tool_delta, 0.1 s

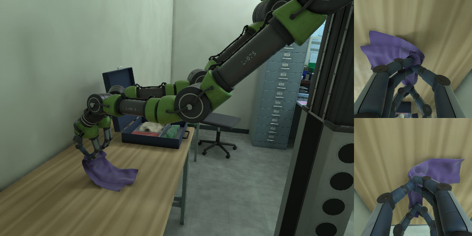R -310 424 858, -4 99 -10, 99 2 -15, 0, tips 0 -4 145, 12 8 145, -12 6 147. L -322 423 776, -1 99 11, -99 -3 15, 0, tips 0 5 144, 12 -8 143, -12 -4 147. Base. Camera 1356, 1 31 95, 100 -5 0

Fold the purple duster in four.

R499493494501500500501t500530480i500480489m500475486 L500507495499501500500t500472480i500516492m500525484 B500500500
